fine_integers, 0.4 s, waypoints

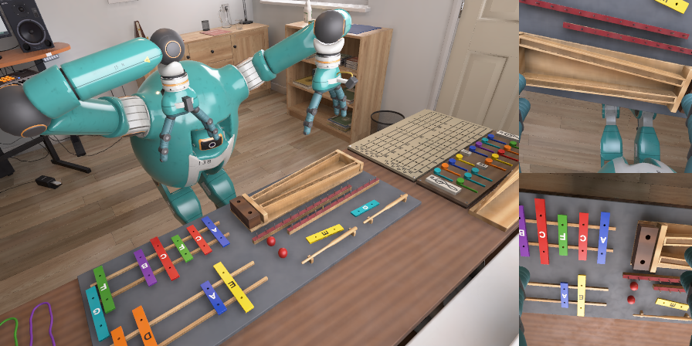R 327 -178 292, 0 0 -100, 0 100 0, 126, tips 0 -75 146, 12 74 147, -12 74 147. L 498 151 288, 0 0 -100, 0 -100 0, 126, tips 0 75 145, 12 -74 147, -12 -74 147. Base. Camera 967 -492 662, -63 53 -57, 68 73 -7
32685,-17775,29199,19,31412,18,12610,0,-7488,14559,1152,7362,14675,-1152,7362,14675,49788,15148,28815,31407,20,0,12610,0,7514,14544,1151,-7403,14656,-1152,-7403,14656,0,0,0

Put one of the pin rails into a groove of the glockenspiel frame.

32678,-17784,29199,20,31413,15,12610,0,-7487,14559,1152,7360,14675,-1152,7360,14675,49781,15141,28816,31406,20,-1,12610,0,7514,14544,1152,-7403,14656,-1152,-7403,14656,876,1667,-125
